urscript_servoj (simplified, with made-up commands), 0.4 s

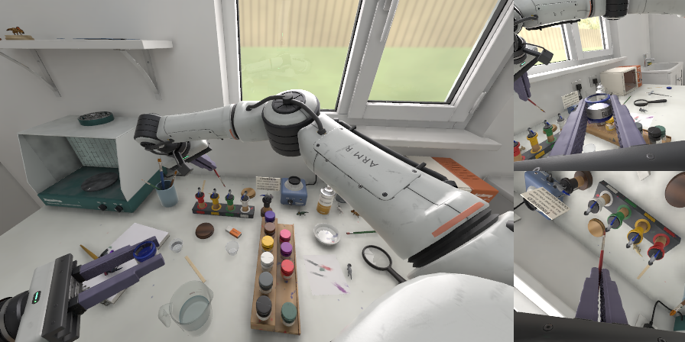R joints 102 8 -115 54 -109 88 -117, 683 -236 234, 36 -57 -74, 38 81 -45, 4. L joints 34 41 -45 102 -45 49 -80, 430 -11 252, 0 -100 0, -100 0 0, 36. Torso joints 336. Base. Head -35 34. Camera 143 -50 584, 68 -47 -56, -57 -82 0
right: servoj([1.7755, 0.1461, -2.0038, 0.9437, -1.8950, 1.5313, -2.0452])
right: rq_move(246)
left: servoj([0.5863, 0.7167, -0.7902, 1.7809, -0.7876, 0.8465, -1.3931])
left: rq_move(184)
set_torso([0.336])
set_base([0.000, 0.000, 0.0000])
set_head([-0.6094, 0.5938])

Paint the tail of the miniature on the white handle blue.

right: servoj([1.6241, -0.0626, -2.0273, 0.5293, -1.8772, 1.4882, -2.3435])
right: rq_move(255)
left: rq_move(255)
set_base([0.000, 0.000, -0.0001])
